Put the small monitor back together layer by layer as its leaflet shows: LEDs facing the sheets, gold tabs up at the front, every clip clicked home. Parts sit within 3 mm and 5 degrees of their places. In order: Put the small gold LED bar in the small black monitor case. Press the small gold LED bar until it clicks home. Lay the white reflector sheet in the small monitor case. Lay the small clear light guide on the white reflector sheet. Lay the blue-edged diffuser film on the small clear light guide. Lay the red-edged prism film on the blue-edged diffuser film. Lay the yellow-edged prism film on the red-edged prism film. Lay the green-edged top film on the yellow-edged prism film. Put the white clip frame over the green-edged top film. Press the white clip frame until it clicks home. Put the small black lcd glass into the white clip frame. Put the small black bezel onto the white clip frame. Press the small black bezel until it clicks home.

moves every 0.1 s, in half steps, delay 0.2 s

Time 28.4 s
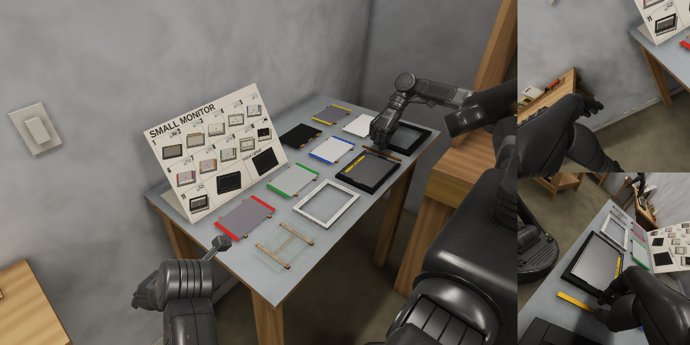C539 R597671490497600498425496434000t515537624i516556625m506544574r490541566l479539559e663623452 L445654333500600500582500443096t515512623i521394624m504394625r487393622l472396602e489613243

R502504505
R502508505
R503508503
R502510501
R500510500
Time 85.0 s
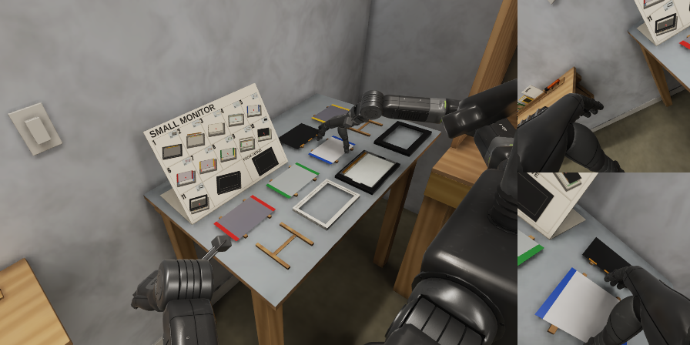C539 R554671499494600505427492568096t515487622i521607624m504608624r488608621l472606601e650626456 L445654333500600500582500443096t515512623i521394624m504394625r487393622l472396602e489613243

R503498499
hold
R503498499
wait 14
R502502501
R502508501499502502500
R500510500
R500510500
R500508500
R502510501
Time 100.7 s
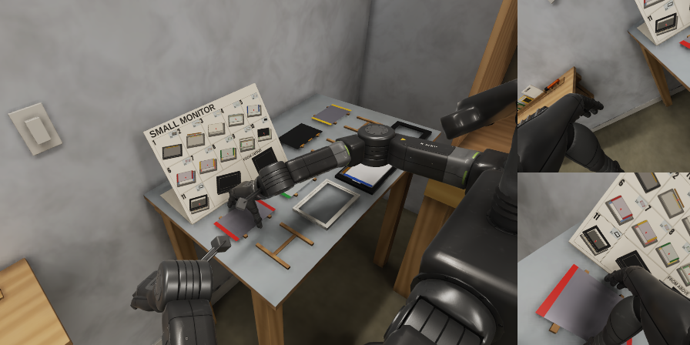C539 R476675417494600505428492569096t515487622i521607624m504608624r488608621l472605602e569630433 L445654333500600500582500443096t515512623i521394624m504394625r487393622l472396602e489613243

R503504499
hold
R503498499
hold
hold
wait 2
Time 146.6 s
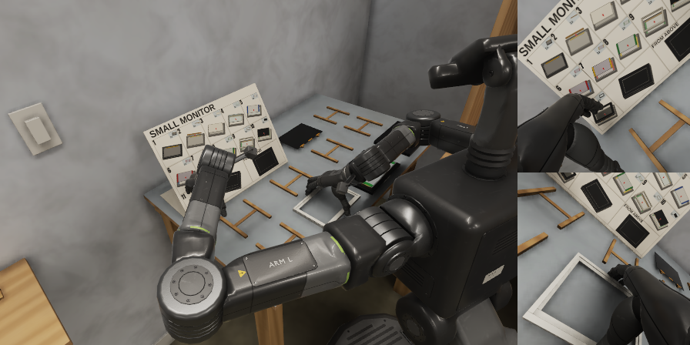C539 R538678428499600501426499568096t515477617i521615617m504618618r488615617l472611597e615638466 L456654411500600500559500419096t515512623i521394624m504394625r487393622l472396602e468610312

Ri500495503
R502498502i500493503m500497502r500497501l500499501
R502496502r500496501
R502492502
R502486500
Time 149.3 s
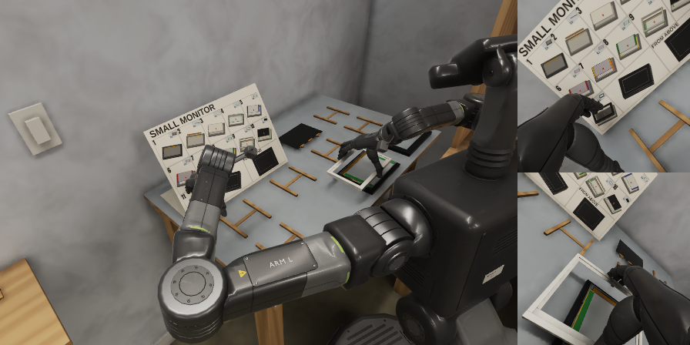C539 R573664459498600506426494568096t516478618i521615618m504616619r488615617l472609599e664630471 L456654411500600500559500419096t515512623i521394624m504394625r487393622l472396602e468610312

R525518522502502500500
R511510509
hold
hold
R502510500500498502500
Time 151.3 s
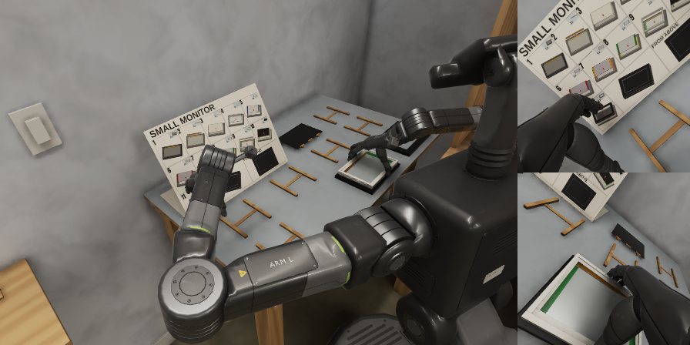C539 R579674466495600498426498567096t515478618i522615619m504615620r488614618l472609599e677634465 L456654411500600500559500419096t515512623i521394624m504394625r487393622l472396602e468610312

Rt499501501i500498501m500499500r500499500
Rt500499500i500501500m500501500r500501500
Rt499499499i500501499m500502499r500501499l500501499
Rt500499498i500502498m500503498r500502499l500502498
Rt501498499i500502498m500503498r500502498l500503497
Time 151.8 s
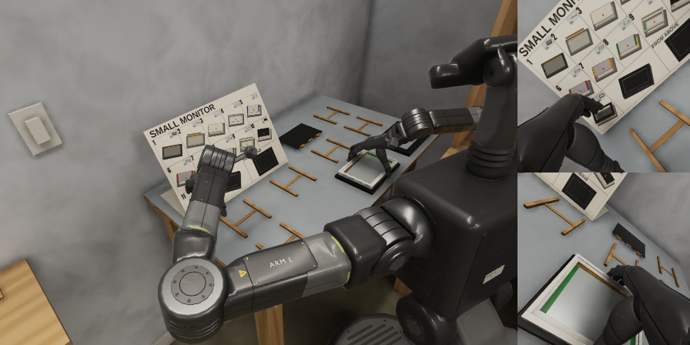C539 R579674466495600498426498567096t516476617i522616618m504617619r488615617l472609599e677634465 L456654411500600500559500419096t515512623i521394624m504394625r487393622l472396602e468610312

Rt497499499
Rt499499499m500501499r500501499
Rr500504497l500504497
R502492500i500501500l499509493
R502486500m500501500
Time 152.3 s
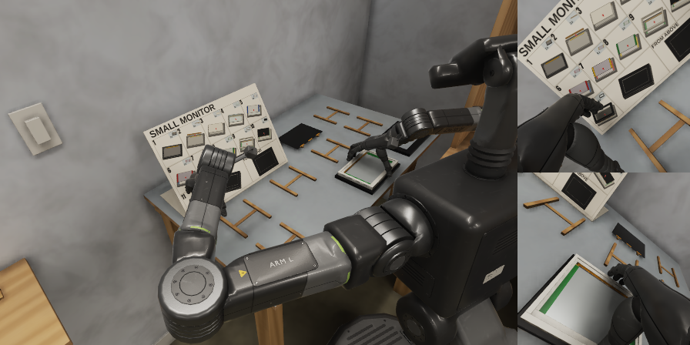C539 R579674466495600498426498567096t515474615i522618616m504619617r488619614l472611598e677634465 L456654411500600500559500419096t515512623i521394624m504394625r487393622l472396602e468610312

R502480498l499504496
R502476498t500502502i499497502m500498502r500497502l500496503
R500470494504500496500t500508505i499491505m500492505r500491506l500491507
R497470490506502492500t500512507i500487508m500487508r500488508l500490507
R497480490506502494500i500489507m500488506r500488506
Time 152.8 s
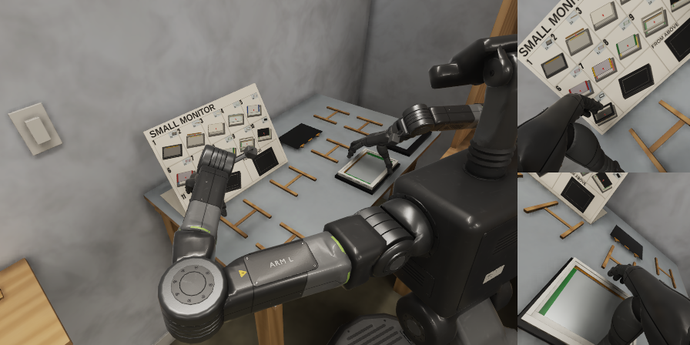C539 R579669466497600499426498567096t515479618i521613620m504615621r488615617l472607600e676632466 L456654411500600500559500419096t515512623i521394624m504394625r487393622l472396602e468610312

Rt500506503i500495503m500494503r500494503
R502500498t500504502m499500500r500496501
Rt500507503i500498501m499500500
Rt500501500i500499500
Rt500504501i500498501m500497501
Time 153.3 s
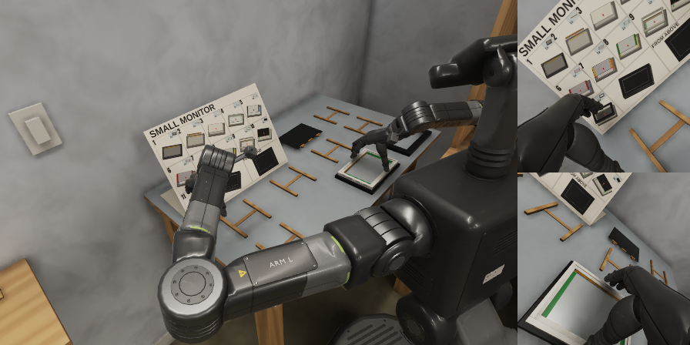C539 R578668465499600501427498568096t515490624i521605624m504607625r488605622l473601604e673631468 L456654411500600500559500419096t515512623i521394624m504394625r487393622l472396602e468610312

Rt500499500m500498500
hold
Ri500501500
hold
hold
R502502500
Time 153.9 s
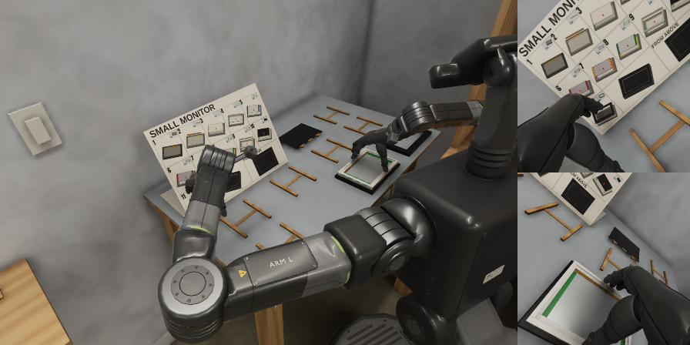C539 R578668465499600501427498568096t515490624i521603625m504604625r488605622l473601604e673631468 L456654411500600500559500419096t515512623i521394624m504394625r487393622l472396602e468610312

R502506500500502500500
R502510500
R502510500
R502510500
R502510500
R502510500
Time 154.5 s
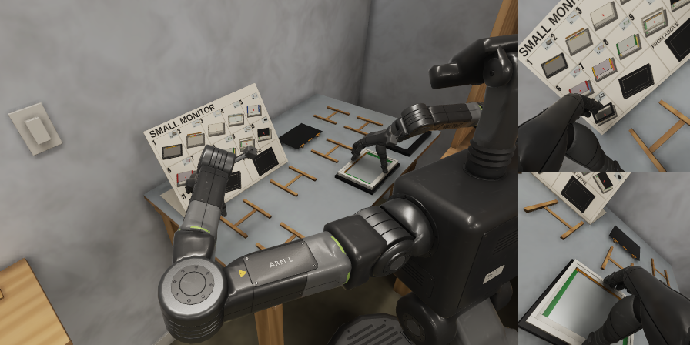C539 R578670465499600501427498568096t515490624i521603625m504604625r488605622l473601604e673632467 L456654411500600500559500419096t515512623i521394624m504394625r487393622l472396602e468610312

R502512498
R502516500
R504520500m501500501
R504524500
R504528498m501501501
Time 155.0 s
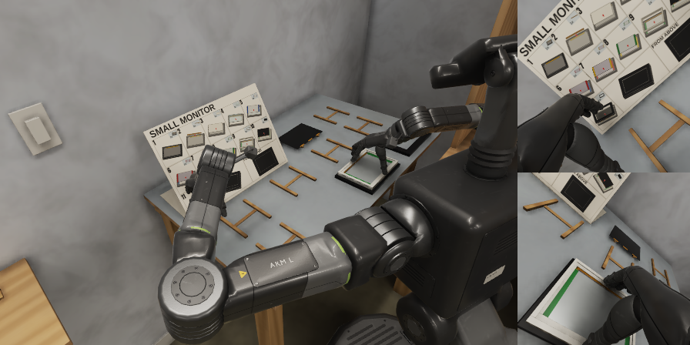C539 R578671465498600502427497569096t515488623i521603625m504604625r488605622l473601604e674633467 L456654411500600501559500419096t515512623i521394624m504394625r487393622l472396602e468610312

R504532498e502506498
R504536498
R504538500t501503501m501502501
R502500504500500500500t501504501
R502500504m501503502
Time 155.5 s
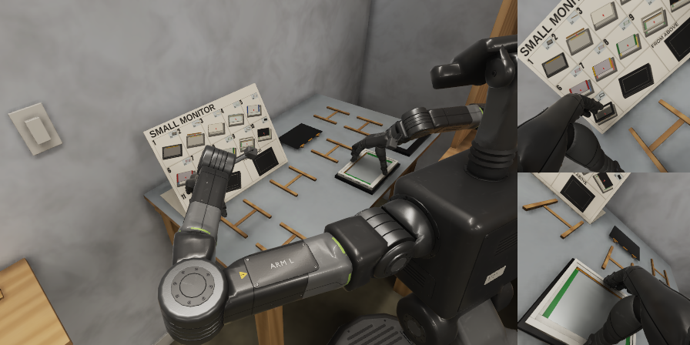C539 R578671465497600503427496569096t514487623i521603625m504603625r488605622l473601604e674633467 L456654410500600501559501419096t515512623i521394624m504394625r487393622l472396602e468610312

Rt501504501
Rm500499500
hold
Rt500505502
Ri500502499m499499499r500501500
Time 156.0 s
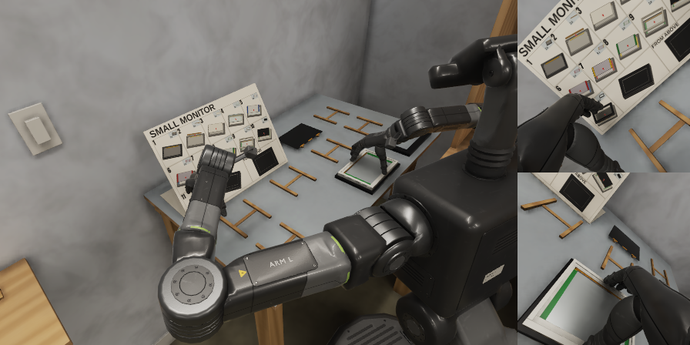C539 R578671465498600503427497569096t515488623i521603625m504606626r488605622l473601604e673632467 L456654411500600500559500419096t515512623i521394624m504394625r487393622l472396602e468610312

R502490500t500503501i500503499m499500499r500502500l499503498
R502476500
R502458500m500501500
R502448500t500498499
R502440500t500497499
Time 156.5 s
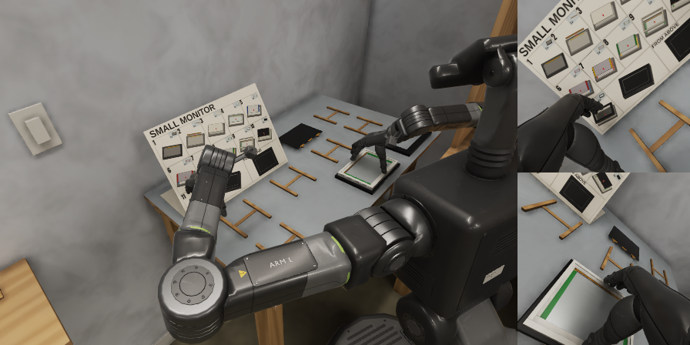C539 R578668465498600503427497569096t515491624i521605624m504606625r488607622l472601604e673631468 L456654411500600500559500419096t515512623i521394624m504394625r487393622l472396602e468610312

R500440500
R502456500
hold
hold
hold
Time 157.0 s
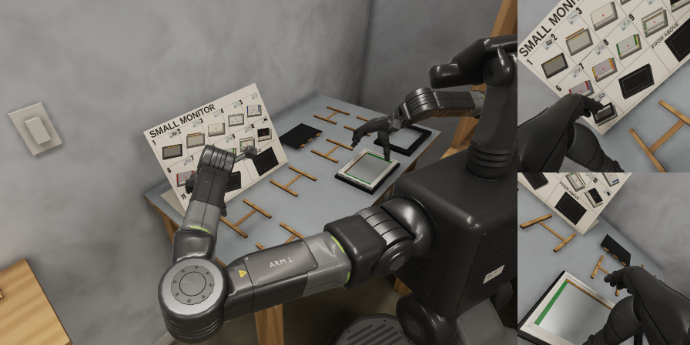C539 R578656465498600503427496569096t515488623i521606624m504606625r488607622l472601604e672625469 L456654411500600500559500419096t515512623i521394624m504394625r487393622l472396602e468610312

R491496523t500497499i500503499m500503499r500502499l499506497
R477494549t500491495i500509495m500508496r500508495l499511493e486494505
R463496574i500508495e475496509
R455502587t500495497i500505497e465500512
R452510595498500500500i500503497e461508512 L502500500
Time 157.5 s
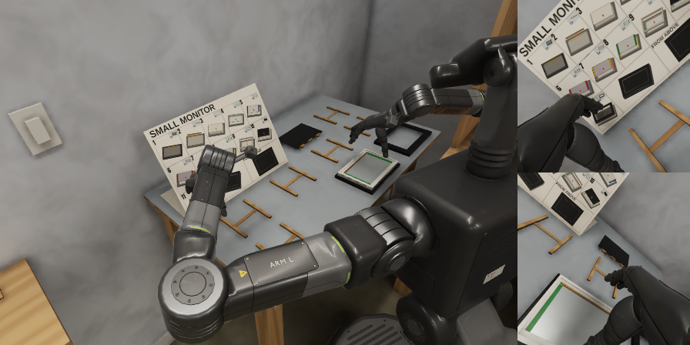C539 R574655471498600503427496569096t515482620i521610623m504612622r488612619l472608600e669625470 L456654411500600500559500419096t515512623i521394624m504394625r487393622l472396602e468610312

R450512599i500503497e451508513
R450512599i500504497e449508511
R450514599500500502500e443508511
R452514599i501504497e439506508
R452518599i501504497e433506508
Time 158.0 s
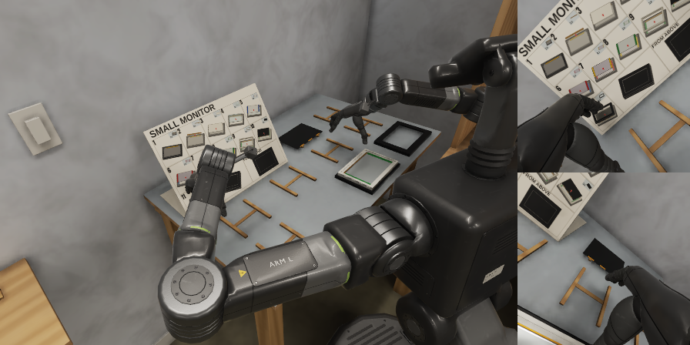C539 R562658495498600501427498569096t515480619i521610622m504614621r488615617l471612597e656626473 L456654411500600500559500419096t515512623i521394624m504394625r487393622l472396602e468610312

R452520597i500504497e428504506
R450520597i500504497
R452522597500502502500i500504497
R452526595i500504497
R459530586i500504497
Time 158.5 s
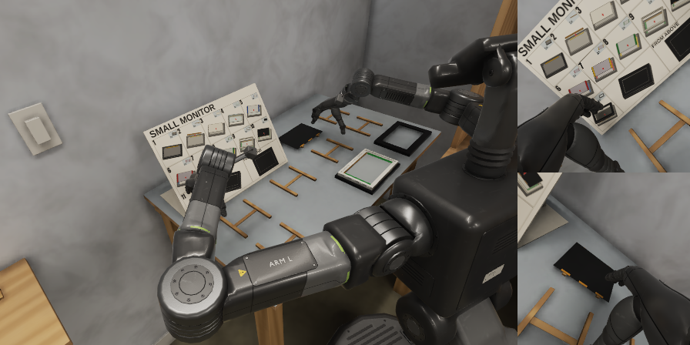C539 R547663522498600500427498569096t515480619i521610622m504614621r488615617l471612597e637627473 L456654411500600500559500419096t515512623i521394624m504394625r487393622l472396602e468610312

R464530570i500504497
R477530549i501504497
R486528529i501504497
R495518514i500504497
Ri500504497
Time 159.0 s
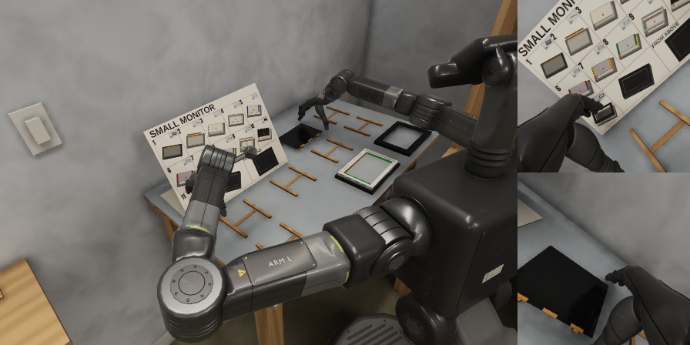C539 R539670537497600500428498569096t515480619i521610622m504614621r488615617l471612597e615627469 L456654411500600500559500419096t515512623i521394624m504394625r487393622l472396602e468610312

Ri500504497
Ri500504497
Ri500504497
Ri500504497
Ri501504497
R504496498i501503497
hold
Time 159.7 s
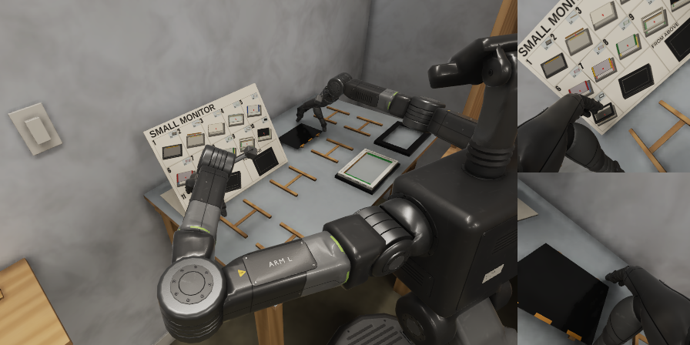C539 R538672538497600500428498569096t515480619i520610622m504614621r488615617l471612597e614627468 L456654411500600500559500419096t515512623i521394624m504394625r487393622l472396602e468610312

Ri500502498
hold
hold
R502504498
R502510500
R502516500
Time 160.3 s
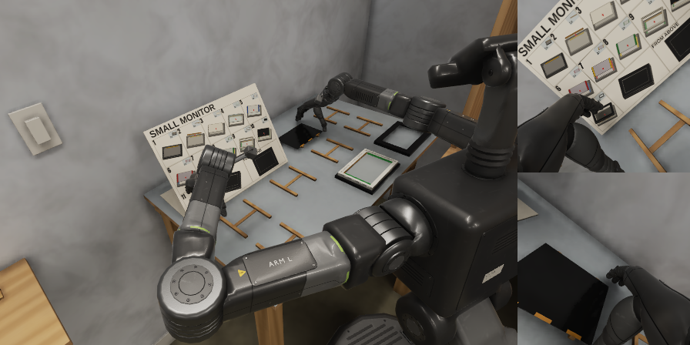C539 R539672538497600500428498569096t515480619i521614620m504614621r488615617l471612597e614627468 L456654411500600500559500419096t515512623i521394624m504394625r487393622l472396602e468610312

R502514500
R502512498
R502508498
R502506498
hold
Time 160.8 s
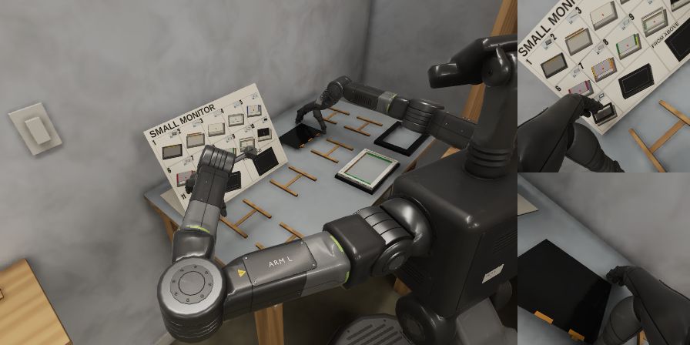C539 R538676539497600500428498569096t515480619i521614620m504614621r488615617l471612597e614629468 L456654411500600500559500419096t515512623i521394624m504394625r487393622l472396602e468610312

R502498498
Rt500504502i500496502m500497502r500498501l501492506
Rt500506503i500494503m500495503r500493505
Rt500506503i500495503m500495503r500495503
Ri500496503m500494503r500495503l500498501
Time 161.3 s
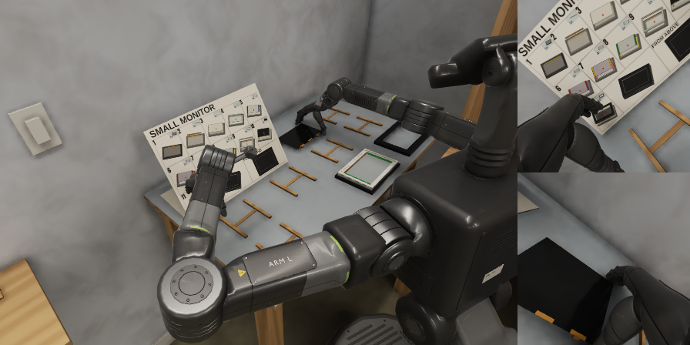C539 R538677539497600500428498569096t515481620i521612621m504613622r488614617l472607600e613629467 L456654411500600500559500419096t515512623i521394624m504394625r487393622l472396602e468610312

Rt500503502i500495503r500496501
Rt500501500i500498501m500499500r500494501l500498501
Rt500505501i500498500
Rt500506501
Rt500510504i500494502m500495501r500496500l500497502
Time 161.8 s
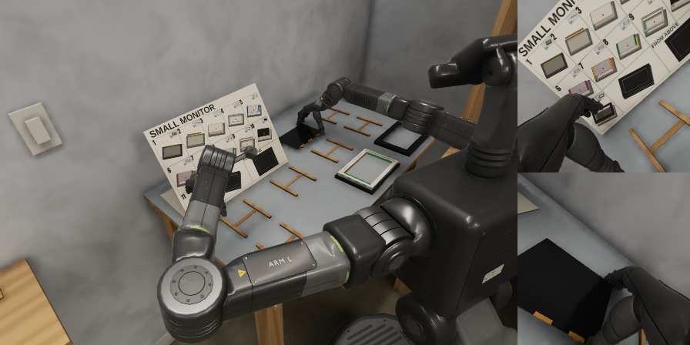C539 R538676539497600500428498569096t515484621i521608623m504608625r488604621l472602603e613629467 L456654411500600500559500419096t515512623i521394624m504394625r487393622l472396602e468610312

Rt500508504r500495500l500497502
R504500496
R519500483
R538500466t500508503
R555500453e611516525
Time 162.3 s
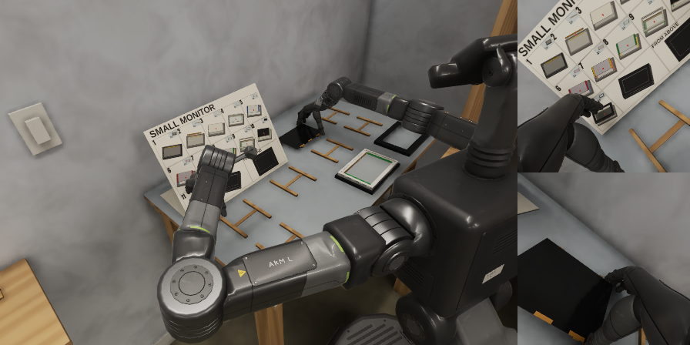C539 R538676538497600500428498569096t515486622i521608623m503608625r488599621l472599605e616630468 L456654411500600500559500419096t515512623i521394624m504394625r487393622l472396602e468610312

R559500446500500500500e607510519
R562500442
R560502438i500491503m501492501
R560502440t499506502m501494501
R557502445m500496501
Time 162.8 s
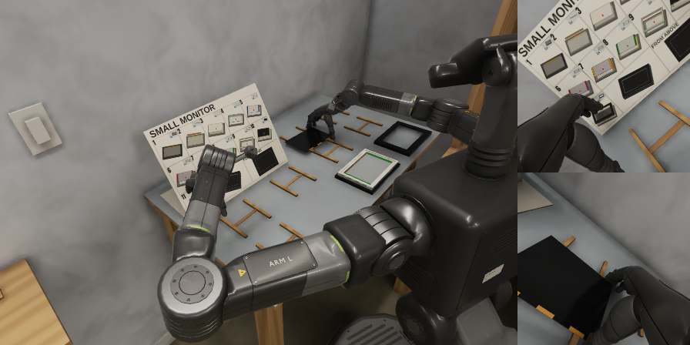C539 R551676527497600501428497569096t516489623i521609623m503608625r488598621l472599605e642633473 L456654411500600500559500419096t515512623i521394624m504394625r487393622l472396602e468611312

R551502453t500507502
R540502464t500505502i500495502m500497501
R523504477t500501501i500499501m500499500
Rt500499500i500500499m500500499r500501500
Rt500498499i500501499m500501499r500502500l500501499
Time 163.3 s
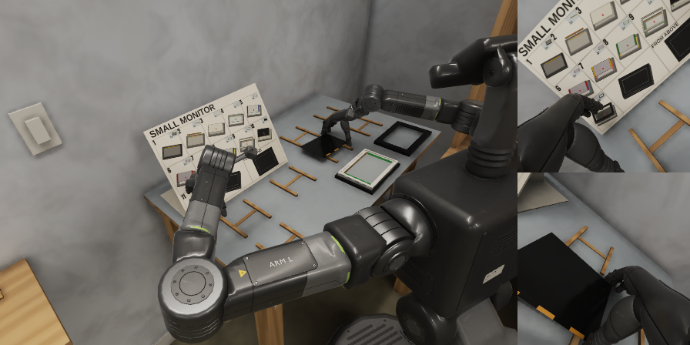C539 R563676515497600501428497569096t515488623i521609623m503608625r488598621l472599605e656635472 L456654411500600500559500419096t515512623i521394624m504394625r487393622l472396602e468610312

Rt500497499i500502499m500501499r500503500l500502499
Rt500497499i500504498m500502499r500503500l500503498
Rt500493496i500507495m500505496r500507500l499507496
Rt500492496i500511493m501507496r500512496l500509495
R502498500t500497497i501510492m501505497r500512495
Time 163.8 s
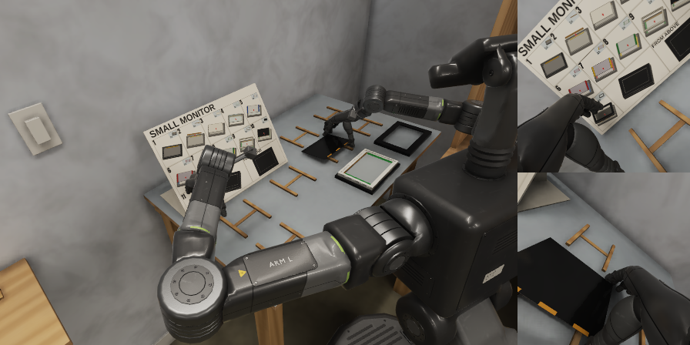C539 R563677515497600501428497569096t515482621i521612622m503612622r488604621l473600605e656635471 L456654411500600500559500419096t515512623i521394624m504394625r487393622l472396602e468610312

Ri500501498m501500500r500507496
Ri500495503m500498501l500504497
Rl499504497
hold
Rl499504497
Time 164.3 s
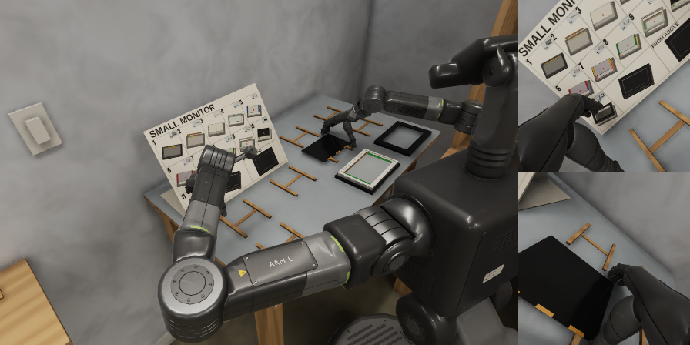C539 R563677515498600500428498569096t516480619i521616618m504615620r488615617l473607600e656635472 L456654411500600500559500419096t515512623i521394624m504394625r487393622l472396602e468610312

hold
R502492498l499504497
R502484498
R502472500
R504464500e500478504
R504454500
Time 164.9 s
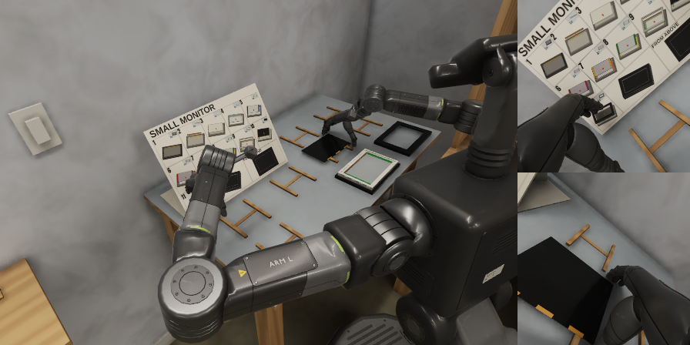C539 R563675515497600501428498569096t515479618i521614619m504615620r488615617l472610598e656634472 L456654411500600500559500419096t515512623i521394624m504394625r487393622l472396602e468610312

R504450498
R502464498
R502484498
hold
hold
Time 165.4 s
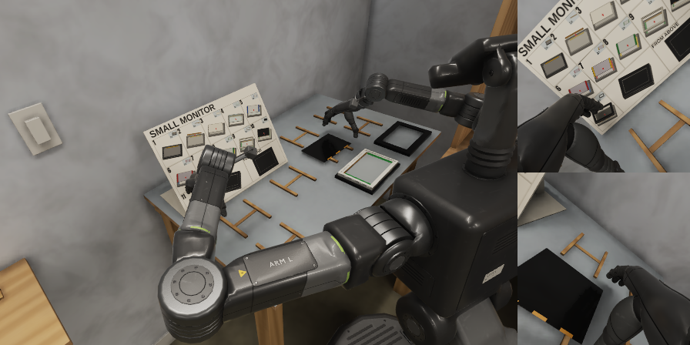C539 R563666515497600501428498569096t516479618i521614619m504615620r488615617l472611598e656629472 L456654411500600500559500419096t515512623i521394624m504394625r487393622l472396602e468611312

Le498510502
Le496524504
hold
Rl500501499 Le496520500
hold
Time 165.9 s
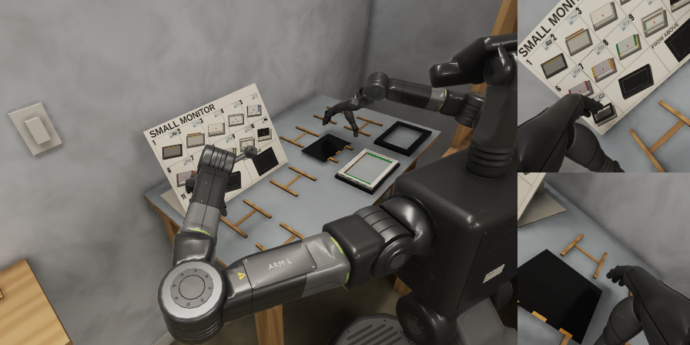C539 R563666515498600501428498569096t516479618i521614619m504615620r488615617l472611598e656629472 L456654411500600500559500419096t515512623i521394624m504394625r487393622l472396602e468614312

Le496514502
Rl499503498
hold
Rl500502498
hold
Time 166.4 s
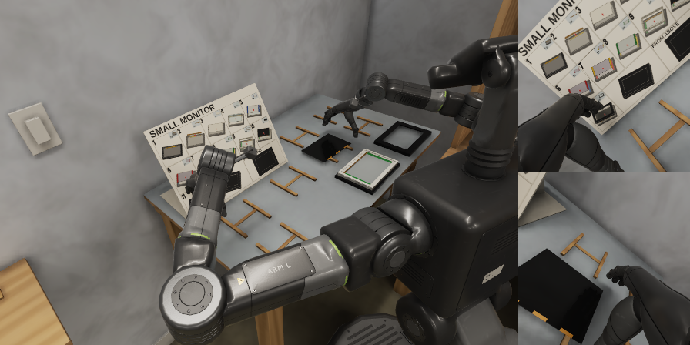C539 R563666515498600500428498569096t516479618i521614619m504615620r488615617l472612597e656630473 L456654411500600500559500419096t515512623i521394624m504394625r487393622l472396602e467616312

hold
hold
L502498498
L502498496500498498500
L502500496500496498500
L504502496500494496500
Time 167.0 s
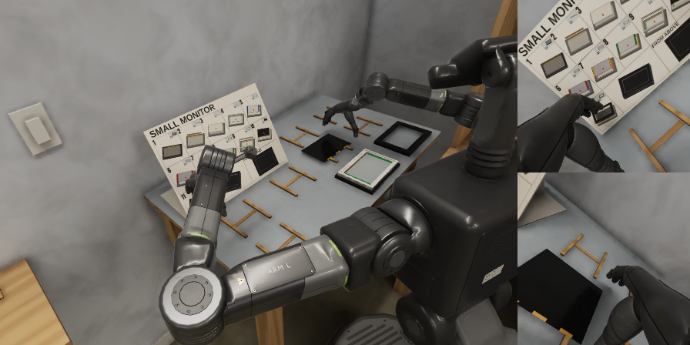C539 R563666515498600500428498569096t516479618i521614619m504615620r488615617l472612596e656630473 L456654411500600500559500419096t515512623i521394624m504394625r487393622l472396602e467617312

L504504494500494496500
L506504492500494494500
L506506494502492492500
L510508495501490490500
L512510497501490490500e500510500
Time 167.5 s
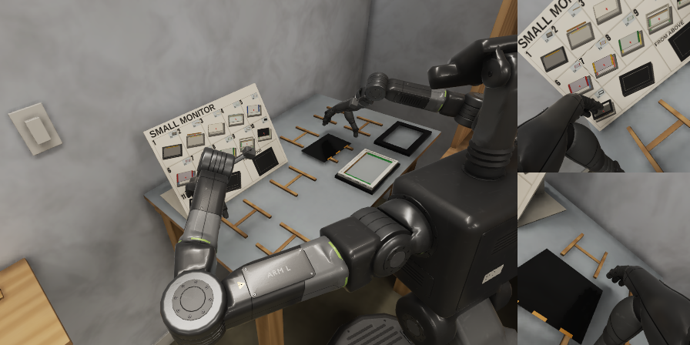C539 R563666515498600500428498569096t516479618i521614619m504615620r488615617l472612596e656630473 L457656410505600501563498423096t515512623i521394624m504394625r487393622l472396602e468620312

L514508499501490488500e500502500
L516510501501490488500e500486500
Re502494498 L520508503501490488500e497534512
R502498498 L526510506501490486500e495554520
L533510516501490484500e490564531
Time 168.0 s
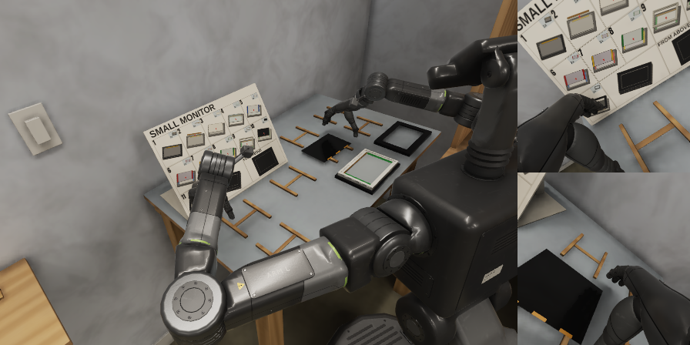C539 R563665515497600501428498569096t516479618i521614619m504615620r488615617l472612596e656629472 L459659409514599502569492428096t515512623i521394624m504394625r487393622l472396602e468620312

L541508525501492484500e490542535
L543506525499494486500e492530540
L541500523499494490500e492518536
L541500523496496492500e490512535
L541500523496496492500e490508539
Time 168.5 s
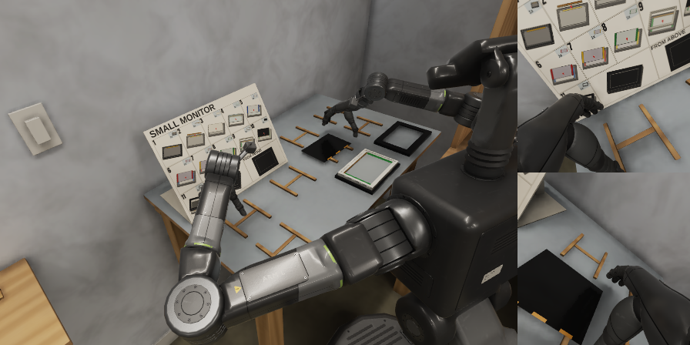C539 R563665515497600501428498569096t516479618i521614619m504615620r488615617l472612596e656629472 L469661415526596504573483434096t515512623i521394624m504394625r487393622l472396602e466630319

L540494527496496494500e490504539
L541490525496498496500e491500544
L539488522496498500500e491494544
L537486520494498502500e491488546
L533484520494498504500e491482544
